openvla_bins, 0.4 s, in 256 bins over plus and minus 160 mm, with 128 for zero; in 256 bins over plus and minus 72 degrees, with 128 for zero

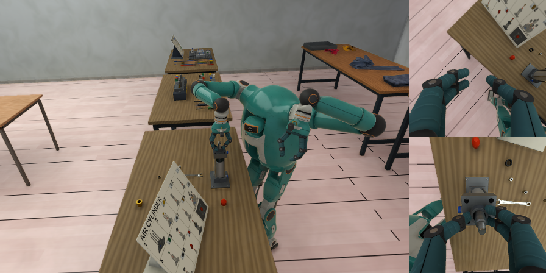R 79 54 1330, 0 86 51, -100 5 -7, 21, tips 0 -19 144, 12 20 146, -12 19 146. L 332 74 1034, -27 94 21, -67 -34 66, 30, tips 0 24 146, 12 -23 147, -12 -23 147. Base. Camera 940, -3 -86 -51

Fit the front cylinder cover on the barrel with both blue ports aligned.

127 132 130 128 128 128 14 128 128 128 128 128 128 128 128 128 128 128 128 128 128 128 61 128 128 128 128 128 128 128 128 128 128 128 128
